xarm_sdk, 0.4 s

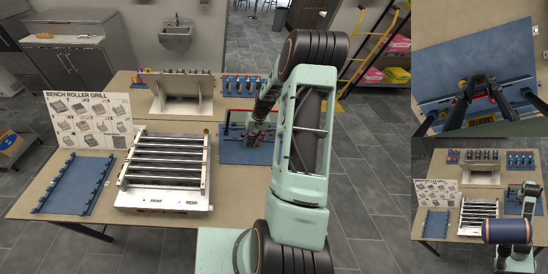R 549 -69 35, 0 1 -100, 0 100 1, 31. Base. Head 3 50. Camera -3 139 715, 64 3 -76, 5 -100 0
arm.set_servo_cartesian([549.4, -68.8, 34.8, 179.6, -0.3, 179.9])
arm.set_gripper_position(192)
base.move(0.0, 0.0, 0.0)
head.move(3.0, 49.8)

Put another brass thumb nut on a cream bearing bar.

arm.set_servo_cartesian([549.1, -68.9, 30.5, 179.7, -0.1, 179.9])
arm.set_gripper_position(93)
base.move(-0.1, 0.1, 0.0)
